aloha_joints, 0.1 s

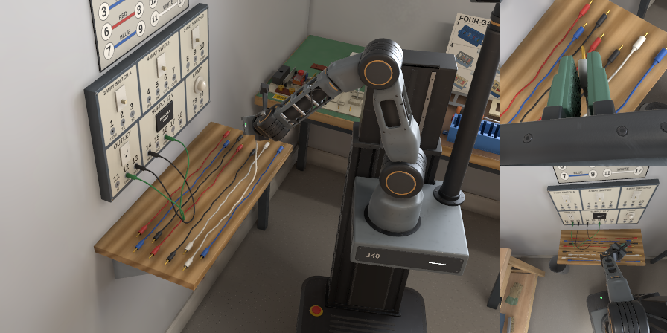R joints 99 13 126 -94 42 -48, -131 -430 179, -74 -42 -53, -48 88 -4, 11. Torso joints 466. Base. Camera 1388 -236 1213, -78 -10 -62, -15 99 3
[1.720, 0.223, 2.196, -1.639, 0.732, -0.846, 0.12, 0.466, 0.000, 0.000, 0.000]

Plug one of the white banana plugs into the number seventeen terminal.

[1.707, 0.208, 2.179, -1.720, 0.644, -0.894, 0.00, 0.466, 0.000, 0.000, 0.000]
